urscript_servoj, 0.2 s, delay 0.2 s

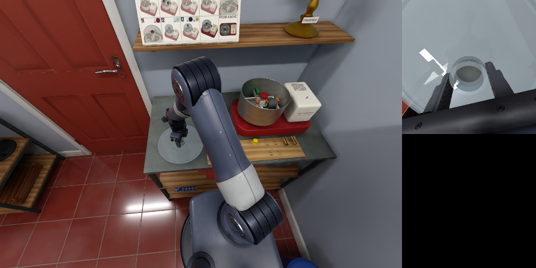R joints -26 55 86 0 39 137, 481 211 42, 0 0 -100, 93 -35 0, 51. Torso joints 538. Base. Camera 13 147 773, 57 -6 -82, -11 -99 0
servoj([-0.4611, 0.9618, 1.4995, 0.0082, 0.6791, 2.3884])
rq_move(137)
set_torso([0.538])
set_base([0.000, 0.000, 0.0000])

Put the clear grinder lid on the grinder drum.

servoj([-0.3805, 0.8124, 1.5246, 0.0076, 0.8026, 2.3094])
rq_move(163)
